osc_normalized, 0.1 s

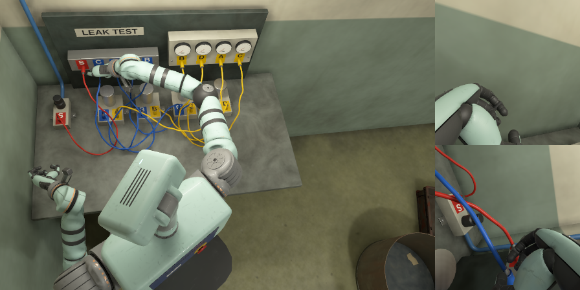R 676 -187 206, 50 -10 -86, 51 84 20, 9, tips 15 24 91, 14 55 91, 5 36 62. L 451 156 222, 74 -44 -52, -51 -86 0, 14, tips 14 -21 90, 14 -59 91, 6 -36 63. Base. Camera -125 97 1340, 23 -37 -90, -65 -75 14

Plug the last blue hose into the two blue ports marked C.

[0.001, 0.004, 0.000, 0.003, 0.011, 0.007, 0.93, 0.000, 0.015, 0.000, 0.004, -0.011, 0.004, 0.000, 0.000, 0.000, 0.000, 0.000, 0.000, 0.000, 0.000, 0.000, 0.64, 0.000, 0.000, 0.000, 0.000, 0.000, 0.000, 0.000, 0.000, 0.000, 0.000, 0.000, 0.000]
